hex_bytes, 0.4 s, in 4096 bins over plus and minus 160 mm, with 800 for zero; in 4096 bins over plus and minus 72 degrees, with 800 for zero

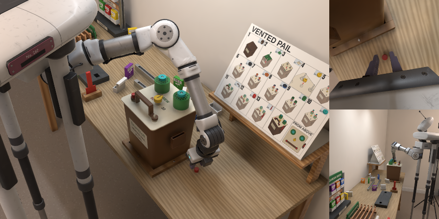R 136 1080 942, -14 95 29, 91 0 42, 31. Base. Camera 1117, 1 65 76, 100 -1 0

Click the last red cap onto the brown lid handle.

7B87FF8CE804804801B84800800800
